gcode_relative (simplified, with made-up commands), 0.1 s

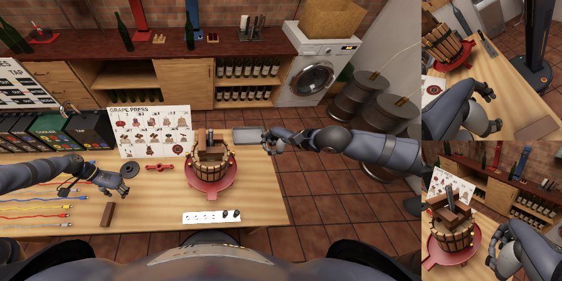R 437 -198 324, -10 38 -92, 97 26 0, 0, tips 18 39 106, 20 51 107, 6 44 68, -10 41 61, -21 40 55. L 333 418 109, -22 9 -97, -2 100 9, 42, tips 15 -18 124, 24 -75 125, 6 -76 126, -10 -40 66, -22 -39 59. Base. Head 0 55. Camera 122 0 832, 57 0 -82, 0 -100 0

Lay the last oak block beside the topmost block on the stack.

T1 G91 G1 X0.0 Y0.0 Z0.0 A0.0 B0.0 C0.0 S0.4
T2 G91 G1 X-7.9 Y15.0 Z-12.7
